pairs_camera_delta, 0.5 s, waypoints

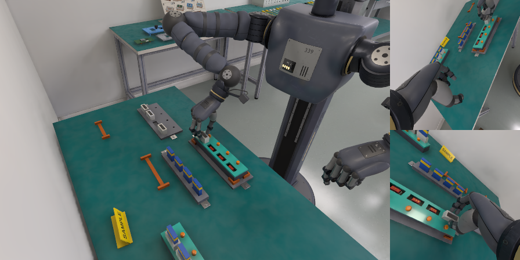R 32 11 880, -3 77 64, -85 32 -42, 21, tips 14 29 124, 24 64 126, 6 65 125, -11 43 56, -22 42 50. L 351 123 581, 0 77 64, 100 1 -2, 27, tips 15 -18 124, 15 -76 125, 7 -43 74, -10 -40 66, -21 -39 59. Base. Camera 646, 1 -77 -64

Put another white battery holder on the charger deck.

R: position x=-50 y=-44 z=+15 rotation rx=-0.3 ry=-0.2 rz=-0.5 grip=+4 thumb thumb_x=+1 thumb_y=-3 thumb_z=+0 index index_x=+0 index_y=+3 index_z=+0 middle middle_x=+0 middle_y=+2 middle_z=+0 ring ring_x=+0 ring_y=-2 ring_z=+8 little little_x=+1 little_y=-2 little_z=+5 | L: position x=+0 y=+0 z=+0 grip=+1 thumb thumb_x=+0 thumb_y=+0 thumb_z=+0 index index_x=+0 index_y=+0 index_z=+0 middle middle_x=+0 middle_y=+0 middle_z=+0 ring ring_x=+0 ring_y=+0 ring_z=+0 little little_x=+0 little_y=+0 little_z=+0 | base forward=+0 left=+0 turn_left=+0.0
